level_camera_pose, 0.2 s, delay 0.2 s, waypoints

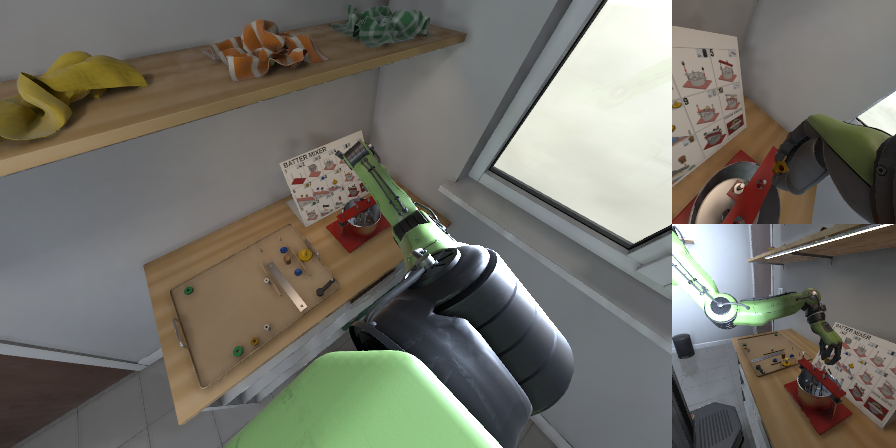R 132 595 635, 1 100 0, 72 0 69, 14, tips 15 31 125, 24 61 126, 6 61 125, -10 43 55. Base. Head -41 53. Camera 825, 0 80 61, 100 0 0
R533649409501600500572500569014t500500500i500500500m500500500r500500500 B500500500 E500500

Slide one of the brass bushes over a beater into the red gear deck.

R533655408500600500571500571000t502512497i498492497m500496498r500499501
